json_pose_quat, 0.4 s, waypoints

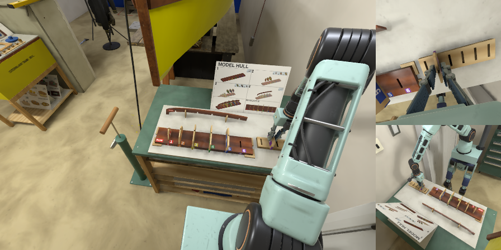R 524 -216 82, 0 0 -100, 1 -100 0, 18. Base. Head 9 52. Camera -5 147 773, 61 10 -78, 15 -99 0
{"arm": {"position": [0.524, -0.216, 0.082], "rotation": [0.001, 1.000, 0.003, -0.001], "gripper": 0.018}, "base": [0.000, 0.000, 0.000], "head": [0.154, 0.900]}

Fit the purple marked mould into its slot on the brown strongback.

{"arm": {"position": [0.524, -0.215, 0.083], "rotation": [0.000, 1.000, 0.000, 0.000], "gripper": 0.001}, "head": [0.154, 0.898]}
